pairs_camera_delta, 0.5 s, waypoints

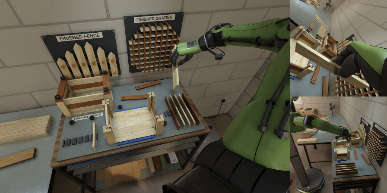R 157 -166 691, -25 42 87, -97 -17 -19, 5, tips 15 37 124, 23 57 125, 7 57 125, -10 43 56. Base. Head -35 47. Camera 1633, 0 -68 -73

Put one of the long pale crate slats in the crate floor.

position x=-9 y=+6 z=+63 rotation rx=+12.2 ry=+4.8 rz=+30.1 grip=-5 thumb thumb_x=+2 thumb_y=+13 thumb_z=-4 index index_x=-1 index_y=-7 index_z=-2 middle middle_x=+0 middle_y=-5 middle_z=-2 ring ring_x=+0 ring_y=+0 ring_z=+0 | base forward=+0 left=+0 turn_left=+0.0
